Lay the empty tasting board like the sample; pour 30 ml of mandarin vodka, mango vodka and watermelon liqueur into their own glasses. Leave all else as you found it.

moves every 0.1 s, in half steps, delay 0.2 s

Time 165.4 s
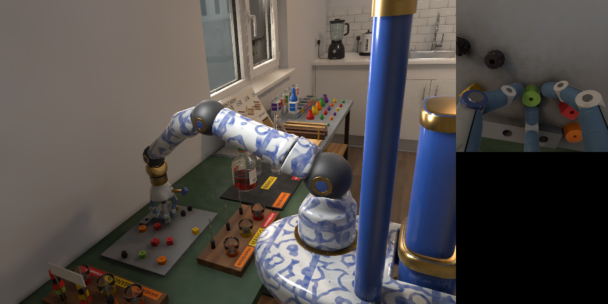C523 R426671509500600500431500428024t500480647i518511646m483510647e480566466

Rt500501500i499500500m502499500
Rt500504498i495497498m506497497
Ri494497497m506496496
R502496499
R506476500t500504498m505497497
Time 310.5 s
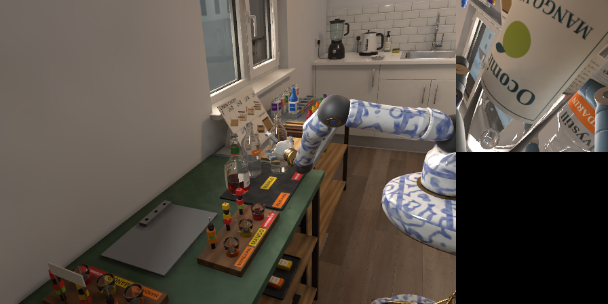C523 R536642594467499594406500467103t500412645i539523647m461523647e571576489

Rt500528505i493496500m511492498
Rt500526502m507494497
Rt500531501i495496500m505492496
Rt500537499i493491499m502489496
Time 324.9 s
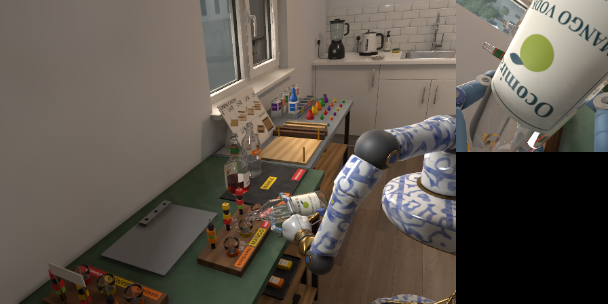C523 R531658485477500597502600501076t500448648i531531646m467528648e578584430

hold
hold
hold
hold
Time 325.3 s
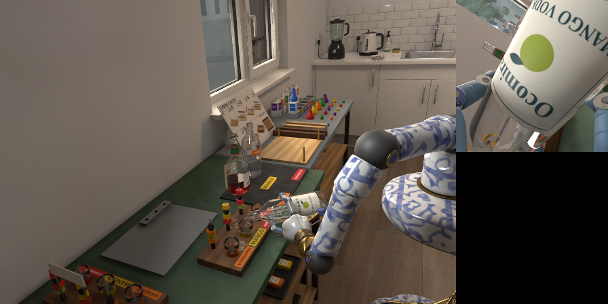C523 R531658485477500597502600501076t500448648i531531646m467528648e578584430

hold
hold
hold
hold
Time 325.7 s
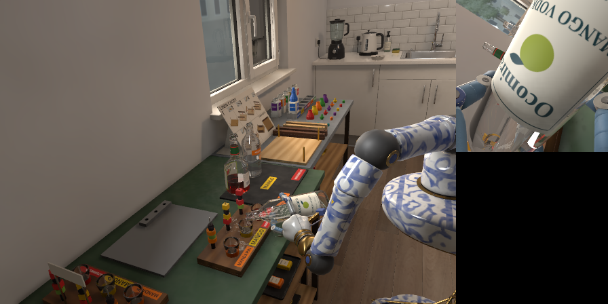C523 R531658485477500597502600501076t500448648i531531646m467528648e578584430

hold
hold
hold
hold
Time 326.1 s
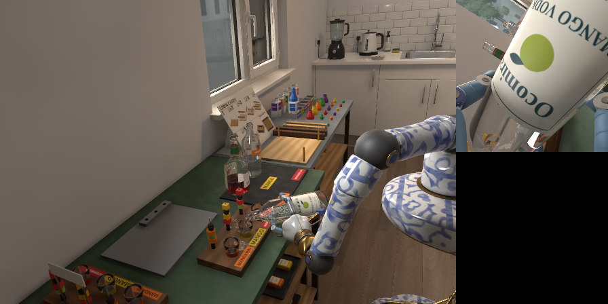C523 R531658485477500597502600501076t500448648i531531646m467528648e578584430

hold
hold
hold
hold
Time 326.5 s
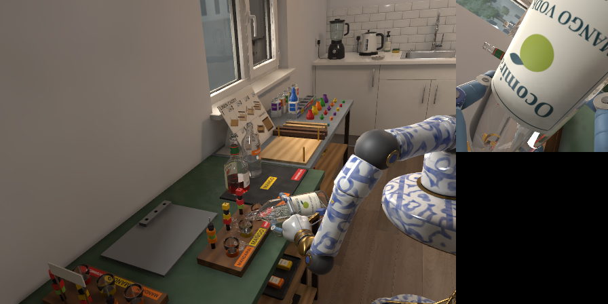C523 R531658485477500597502600501076t500448648i531531646m467528648e578584430

R500496500
hold
R500496500499500496500
hold
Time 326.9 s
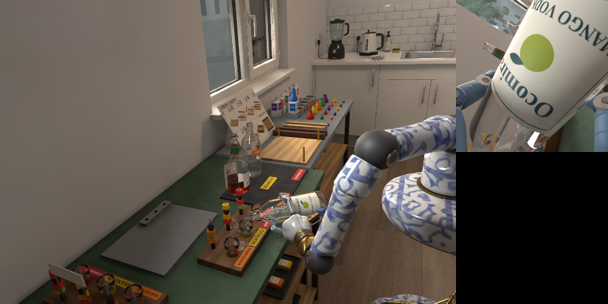C523 R531658485477500597502600501076t500448648i531531646m467528648e578584430

R502496499
hold
hold
hold
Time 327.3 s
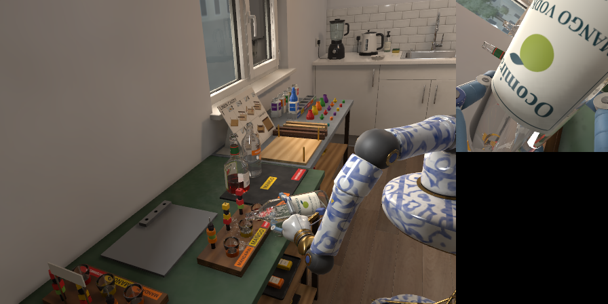C523 R531658485477500597503600500076t500448648i531531646m467528648e578583431

R500502500499500503500
R500506500498500507500
R500504500498500505500
R503500501499500503500
